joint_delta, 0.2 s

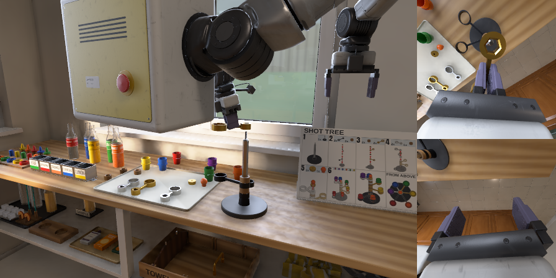R joints -21 125 15 124 114 -65 20, 398 -364 1238, 0 0 -100, 34 -94 0, 94. L joints 89 19 -99 125 70 -78 71, 371 -20 1118, 19 -15 -97, -62 -79 0, 7. Torso joints 561. Base. Camera -432 -508 1294, 78 58 -23, 59 -81 0

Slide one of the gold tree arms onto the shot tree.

L490499492497486504500493 B500500500
